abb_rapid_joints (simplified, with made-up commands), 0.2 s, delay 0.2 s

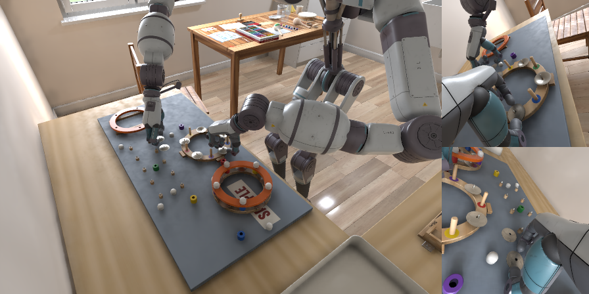R joints 108 44 -122 94 76 -17 9, 729 -148 774, 2 1 -100, 64 77 2, 20, tips 24 30 133, 25 85 135, 8 54 93. L joints 50 44 -50 114 59 -59 -15, 572 75 794, 1 -3 -100, -42 91 -3, 17, tips 24 -32 134, 25 -84 136, 9 -55 83. Torso joints 488. Base. Camera 989 676 1428, -43 -63 -64, -82 57 -1
T_ROB_R: MoveAbsJ [107.6,43.7,-122.0,93.8,76.4,-17.4,9.0], v10, fine, tool0;
T_ROB_R: g_MoveTo 19.6;
T_ROB_R: Set_thumb [23.9,29.7,133.3];
T_ROB_R: Set_index [25.3,85.4,134.8];
T_ROB_R: Set_middle [8.4,54.1,92.8];
T_ROB_L: MoveAbsJ [50.4,44.4,-49.9,114.3,59.4,-58.7,-15.1], v10, fine, tool0;
T_ROB_L: g_MoveTo 17.3;
T_ROB_L: Set_thumb [23.9,-31.5,133.5];
T_ROB_L: Set_index [25.4,-83.8,135.6];
T_ROB_L: Set_middle [8.9,-54.6,82.9];
Set_torso [487.8];
Set_base [0.0,0.0,0.0];

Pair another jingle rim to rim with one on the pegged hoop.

T_ROB_R: MoveAbsJ [107.4,43.7,-122.0,93.6,76.2,-17.3,9.0], v20, fine, tool0;
T_ROB_R: g_MoveTo 15.1;
T_ROB_R: Set_thumb [24.0,31.2,132.4];
T_ROB_R: Set_index [25.5,82.7,135.2];
T_ROB_R: Set_middle [8.4,54.2,93.0];
T_ROB_L: MoveAbsJ [50.5,44.4,-49.9,114.3,59.5,-58.8,-15.1], v10, fine, tool0;
T_ROB_L: g_MoveTo 13.9;
T_ROB_L: Set_thumb [23.8,-33.5,132.6];
T_ROB_L: Set_index [25.4,-80.8,134.5];
T_ROB_L: Set_middle [8.9,-54.6,83.0];
